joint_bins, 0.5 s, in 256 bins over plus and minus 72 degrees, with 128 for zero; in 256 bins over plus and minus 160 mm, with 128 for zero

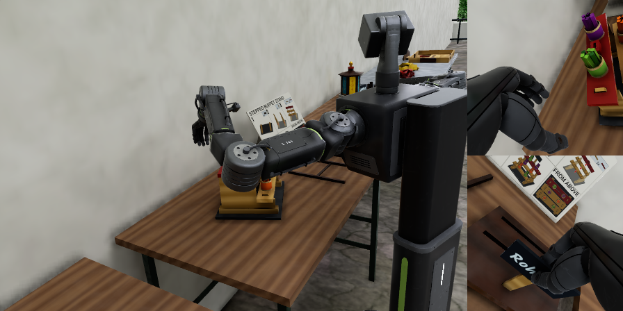R joints 98 87 -109 81 114 -47 -37, 486 -529 141, 0 0 -100, 94 35 0, 0, tips 13 29 105, 17 41 105, 3 43 104, -11 41 103, -24 41 92. L joints 120 95 -97 119 90 -76 15, 423 399 310, 0 0 -100, -99 17 0, 54, tips 13 -6 105, 18 -73 106, 4 -72 105, -10 -73 102, -23 -75 92. Torso joints 735. Base. Camera -613 998 728, 78 -52 -36, -58 -81 -9

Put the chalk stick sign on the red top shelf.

133 127 139 156 108 118 161 0 128 128 128 128 128 128 128 128 128 128 128 128 128 128 128 128 128 128 128 128 128 128 172 128 128 128 128 128 128 128 128 128 128 128 128 128 128 128 128 128 128 128
